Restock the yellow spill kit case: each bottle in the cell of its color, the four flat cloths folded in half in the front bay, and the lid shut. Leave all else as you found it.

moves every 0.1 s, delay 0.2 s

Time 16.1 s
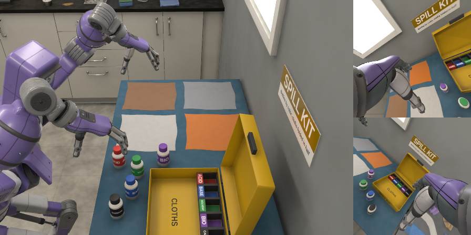C538 R456654414500600500596500527096t515488623i521606624m504606625r487607622e388655375 L472655517500600500404500473096t515512623i521394624m504394625r487393622e412655554

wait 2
Ri501500500r500489501
Ri502500500m501500500r500458494
Rm502500500r502436467
Rm502500500r503447447
Ri501500500r502475456
Rr501495477
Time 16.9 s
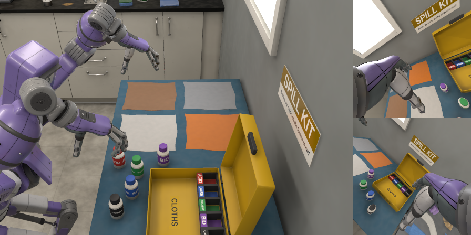C538 R456654414500600500596500527096t515488623i523605624m505606625r488565615e388655375 L472655517500600500404500473096t515512623i521394624m504394625r487393622e412655554

Rr500499493
Rr500500495
R500501499r500501496
R501504495501501500500
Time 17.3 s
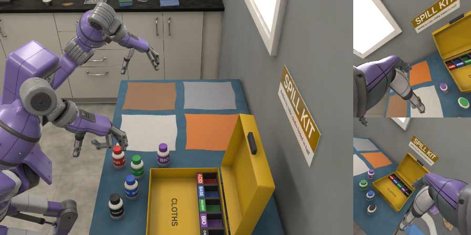C538 R456654414500600500596500527096t515488623i524605624m506606625r490539570e388655375 L472655517500600500404500473096t515512623i521394624m504394625r487393622e412655554

R502511488502502501500
R504519481504503501500e498518486
R506528477505503502500e498526482
R508536477506503502500e501533480
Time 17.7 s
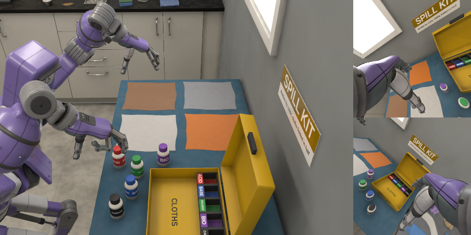C538 R456656412500600501597500526096t515488623i524605624m506606625r490540566e388657373 L472655517500600500404500473096t515512623i521394624m504394625r487393622e412655554

R511546480507502503500e506543478
R513552488507499504500e512546480
R516556500507496504500e519548484
R518556515506493504500e525548489
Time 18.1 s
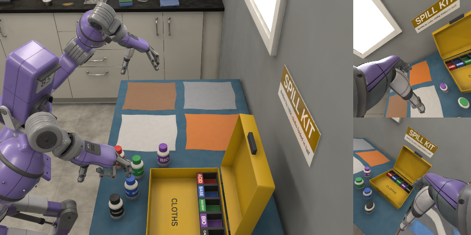C538 R459670404497599510597501522096t515488623i524605624m506606625r490540566e388670365 L472655517500600500404500473096t515512623i521394624m504394625r487393622e412656554

R518554530504489503500e533547495
R516549544502486501500e541543501
R513542557500483499500e545537509
R507534565498482498500e547528515 Le500500500
